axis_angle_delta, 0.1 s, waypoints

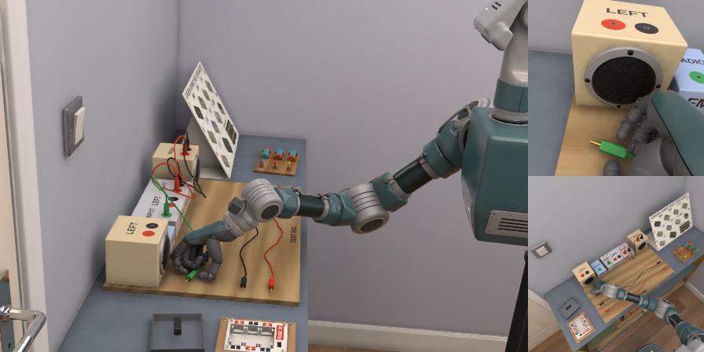R 644 64 9, 12 46 -88, 97 -24 1, 13, tips 18 27 106, 18 67 108, 6 44 74, -9 40 66, -21 39 59. Base. Camera 379 1306 776, 10 -92 -38, -99 -13 6

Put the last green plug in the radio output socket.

position: 0.1 -0.2 -0.3; thumb: 0.0 -0.1 0.0; index: 0.0 0.0 0.0; middle: 0.0 0.0 0.0; ring: 0.0 0.0 -0.1; little: 0.0 0.0 0.0
base: 0.0 0.0 0.0
